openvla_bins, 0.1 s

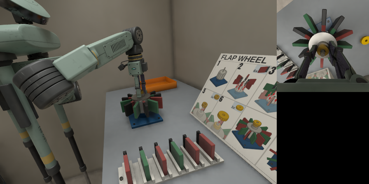R 9 0 620, 14 93 34, 26 -36 90, 38. Base. Camera 349, -14 -93 -34

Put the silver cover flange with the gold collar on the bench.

128 128 128 128 128 128 55 128 128 128
